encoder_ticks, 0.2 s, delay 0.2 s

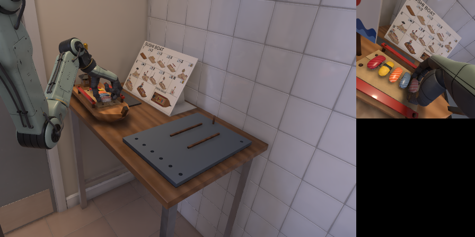R joints -67 7 122 -30 -101 38, 352 401 921, 4 1 -100, 96 27 4, 48, tips 20 22 149, 31 89 150, 9 89 150, -13 50 73. Torso joints 640. Base. Camera 230 -644 1372, 38 80 -46, 92 -37 10
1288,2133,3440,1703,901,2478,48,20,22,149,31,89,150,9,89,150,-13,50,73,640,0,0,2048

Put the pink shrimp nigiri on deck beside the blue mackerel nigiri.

1288,2133,3439,1703,902,2478,44,20,24,149,30,87,150,8,87,149,-13,50,74,640,0,0,2048
